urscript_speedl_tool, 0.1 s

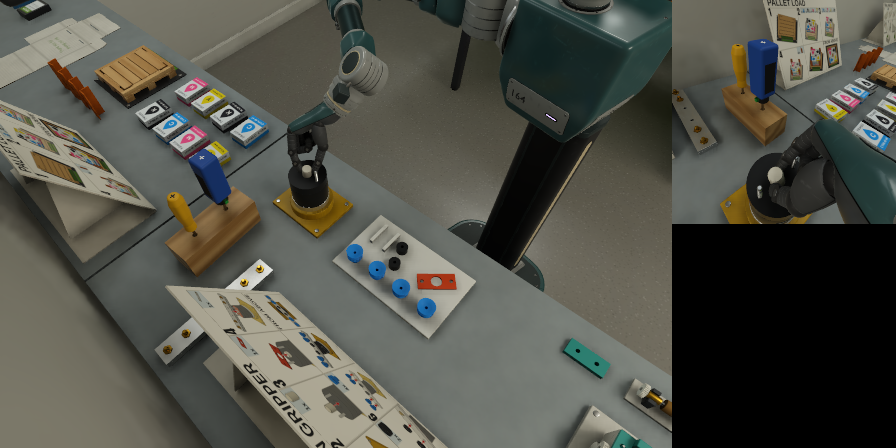R -101 636 587, -10 87 -48, -97 1 23, 7, tips 14 29 124, 17 58 125, 6 44 65, -10 42 57, -22 41 52. Base. Camera 765, -5 82 57, 100 6 0

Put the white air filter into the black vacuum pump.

speedl(in_tool([-0.002, -0.006, -0.006, 0.19, -0.10, -0.37]), a=5)
rq_move(255)
set_thumb([0.000, 0.000, 0.000])
set_index([0.000, 0.000, 0.000])
set_middle([0.000, 0.000, 0.000])
set_ring([0.000, 0.000, 0.000])
set_little([0.000, 0.000, 0.000])
set_base([0.000, 0.000, 0.00])
